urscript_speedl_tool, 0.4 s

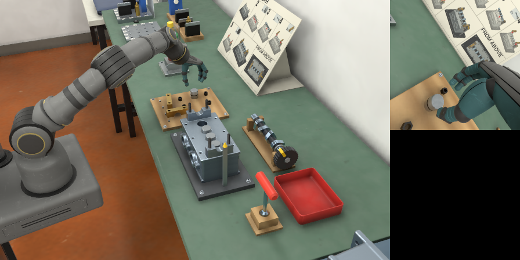R -33 713 1281, 1 100 0, 85 0 53, 43, tips 13 11 104, 20 67 106, 5 67 105. Base. Camera 784, -2 59 81, 100 4 0

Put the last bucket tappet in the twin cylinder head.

speedl(in_tool([0.001, 0.000, 0.078, 0.01, 0.01, 0.00]), a=5)
rq_move(144)
set_thumb([0.000, 0.005, 0.000])
set_index([0.000, -0.008, -0.001])
set_middle([0.000, -0.003, 0.000])
set_base([0.000, 0.000, 0.000])
